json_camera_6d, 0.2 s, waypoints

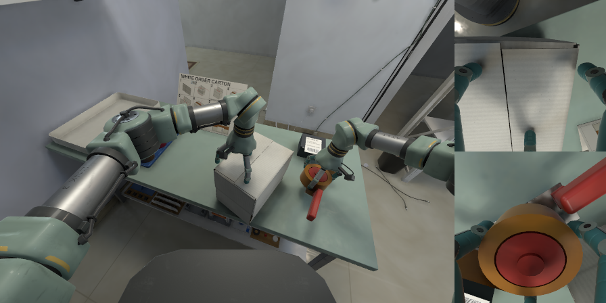R 359 104 731, -11 69 71, -98 -18 2, 99, tips 0 -57 147, 50 30 147, -50 29 147. L 38 43 640, -6 69 73, -98 -16 7, 130, tips 0 73 147, 63 -37 147, -63 -37 146. Base. Head 0 46. Camera 711, 0 -69 -72
{"right": {"position": [0.359, 0.104, 0.731], "rotation": [-0.147, 0.696, -0.703, -0.983, -0.183, 0.024], "gripper": 0.099, "thumb": [0.000, -0.057, 0.147], "index": [0.050, 0.030, 0.147], "middle": [-0.050, 0.029, 0.147]}, "left": {"position": [0.038, 0.043, 0.640], "rotation": [-0.163, 0.710, -0.685, -0.985, -0.162, 0.067], "gripper": 0.130, "thumb": [0.000, 0.073, 0.147], "index": [0.063, -0.037, 0.147], "middle": [-0.063, -0.037, 0.146]}, "base": [0.000, 0.000, 0.000], "head": [-0.001, 0.800]}

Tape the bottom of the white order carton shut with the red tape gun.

{"right": {"position": [0.330, -0.011, 0.682], "rotation": [-0.398, 0.514, -0.760, -0.760, -0.649, -0.040], "gripper": 0.084, "thumb": [0.000, -0.021, 0.139], "index": [0.003, 0.001, 0.132], "middle": [-0.003, 0.002, 0.132]}, "left": {"position": [0.036, 0.049, 0.646], "rotation": [-0.162, 0.717, -0.678, -0.983, -0.177, 0.048], "gripper": 0.131, "thumb": [0.000, 0.073, 0.147], "index": [0.065, -0.037, 0.146], "middle": [-0.064, -0.035, 0.146]}, "base": [0.000, 0.000, 0.000], "head": [0.002, 0.800]}
